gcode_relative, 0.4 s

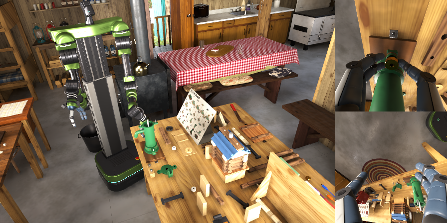R 523 -369 370, 29 0 -96, -69 69 -21, 106, tips 0 -62 145, 12 61 146, -12 61 146. L 617 53 87, 13 -5 -99, 30 95 -1, 27, tips 0 23 146, 12 -22 146, -12 -19 146. Base. Camera 1888 -594 1190, -70 47 -54, 59 81 -7

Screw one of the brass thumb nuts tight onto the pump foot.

T1 G91 G1 X-0.5 Y1.0 Z0.5
T2 G91 G1 X19.0 Y-7.9 Z0.9 A0.2 B0.1 C0.1 S19.6
T2 M100 (thumb) 0.0 -2.3 -0.6
T2 M100 (index) 0.0 1.9 0.0
M100 (base) 0.0 0.2 0.1
